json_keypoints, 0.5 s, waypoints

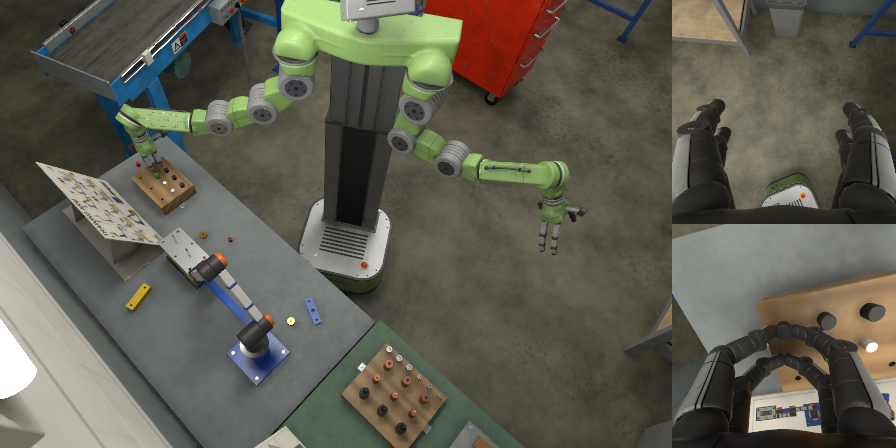R 216 -760 77, 0 0 -100, 64 76 0, 12, tips 19 -14 146, 18 14 146, -18 5 143, -18 -5 143. L 269 717 262, 17 47 -87, 91 -42 -5, 126, tips 18 74 147, 18 -74 147, -18 -74 147, -18 74 147. Base. Camera 1137 137 1505, -50 -9 -86, -23 97 4
{"right": {"points": [215.2, -760.4, 197.0, 205.4, -772.5, 77.0, 225.8, -748.3, 77.1], "thumb": [18.6, -13.8, 146.1], "index": [18.4, 13.8, 146.3], "middle": [-18.4, 5.4, 143.2], "ring": [-18.4, -5.3, 143.2]}, "left": {"points": [249.1, 660.5, 365.9, 335.5, 686.7, 258.2, 202.9, 747.5, 265.8], "thumb": [18.4, 74.0, 146.6], "index": [18.4, -74.0, 146.6], "middle": [-18.4, -74.0, 146.6], "ring": [-18.4, 74.0, 146.6]}, "base": [0.0, 0.0, 0.000]}

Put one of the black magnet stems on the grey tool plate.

{"right": {"points": [226.0, -757.3, 265.2, 219.6, -764.3, 145.2, 233.0, -749.3, 145.3], "thumb": [18.6, 3.5, 137.7], "index": [18.4, -13.3, 133.3], "middle": [-18.4, -12.5, 134.3], "ring": [-18.4, 11.6, 133.7]}, "left": {"points": [249.1, 660.9, 365.8, 335.5, 687.0, 258.2, 202.9, 747.8, 265.5], "index": [18.4, -74.1, 146.5], "middle": [-18.4, -74.1, 146.5]}, "base": [0.3, -0.1, 0.000]}
